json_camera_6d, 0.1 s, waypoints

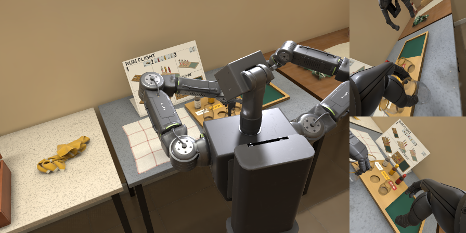R 404 -167 1385, 9 77 64, -65 -44 62, 53, tips 13 6 104, 20 72 105, 5 72 105, -9 34 56, -18 33 50. L 257 -24 1369, 9 77 63, -33 62 -71, 36, tips 13 -14 104, 20 -62 105, 5 -63 105, -8 -33 51, -18 -33 46. Base. Camera 991, -9 -77 -64
{"right": {"position": [0.404, -0.167, 1.385], "rotation": [-0.756, 0.468, -0.457, -0.648, -0.441, 0.621], "gripper": 0.053, "thumb": [0.013, 0.006, 0.104], "index": [0.020, 0.072, 0.105], "middle": [0.005, 0.072, 0.105], "ring": [-0.009, 0.034, 0.056], "little": [-0.018, 0.033, 0.050]}, "left": {"position": [0.257, -0.024, 1.369], "rotation": [0.939, 0.143, -0.312, -0.330, 0.623, -0.709], "gripper": 0.036, "thumb": [0.013, -0.014, 0.104], "index": [0.020, -0.062, 0.105], "middle": [0.005, -0.063, 0.105], "ring": [-0.008, -0.033, 0.051], "little": [-0.018, -0.033, 0.046]}, "base": [0.000, 0.000, 0.000]}

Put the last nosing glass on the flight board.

{"right": {"position": [0.403, -0.167, 1.385], "rotation": [-0.753, 0.473, -0.457, -0.652, -0.444, 0.615], "gripper": 0.053, "thumb": [0.013, 0.006, 0.104], "index": [0.020, 0.072, 0.105], "middle": [0.005, 0.072, 0.105], "ring": [-0.009, 0.034, 0.055], "little": [-0.018, 0.033, 0.049]}, "left": {"position": [0.238, -0.082, 1.412], "rotation": [0.939, 0.141, -0.314, -0.330, 0.624, -0.708], "gripper": 0.022, "thumb": [0.014, -0.030, 0.101], "index": [0.019, -0.055, 0.104], "middle": [0.005, -0.055, 0.103], "ring": [-0.008, -0.034, 0.048], "little": [-0.017, -0.033, 0.045]}, "base": [0.000, 0.000, 0.000]}
